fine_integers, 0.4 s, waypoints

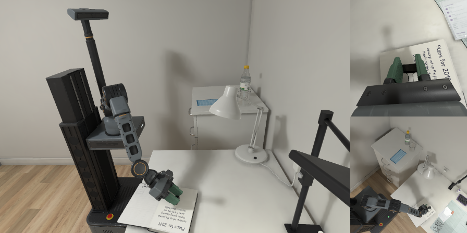R 476 -467 813, 76 -17 -63, -23 -97 -1, 31. Camera 579 -1004 1435, -13 89 -43, 99 10 -9
47595,-46672,81325,27416,-3241,13062,3107

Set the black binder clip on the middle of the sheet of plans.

47413,-47524,79030,27372,-3235,13080,0
